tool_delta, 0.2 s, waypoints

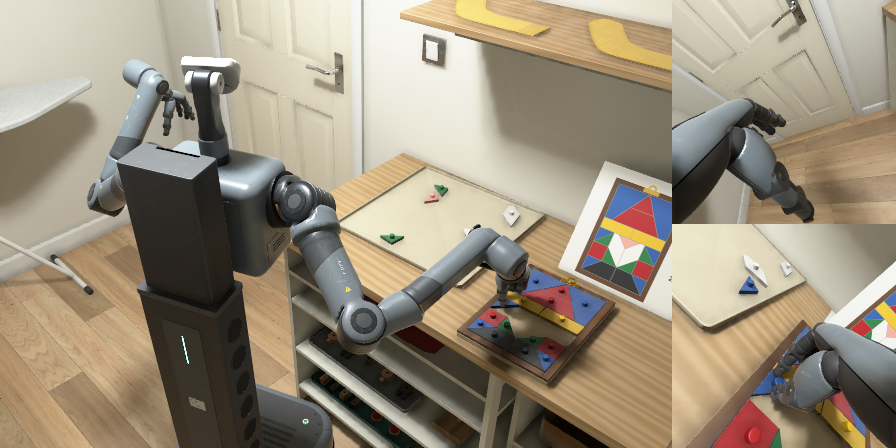R 381 1063 1209, -1 100 0, 52 0 85, 3, tips 16 32 124, 25 59 126, 6 44 69, -13 41 62. L -508 877 1826, 0 100 0, -42 0 -91, 96, tips 17 13 122, 29 -106 123, 6 -107 125, -18 -107 121. Base. Camera 1105, -2 57 82, 100 3 0

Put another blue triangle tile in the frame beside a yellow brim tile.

R500500498500500500503t500497500i500503500m500500500r500500500 L500500500 B500500500
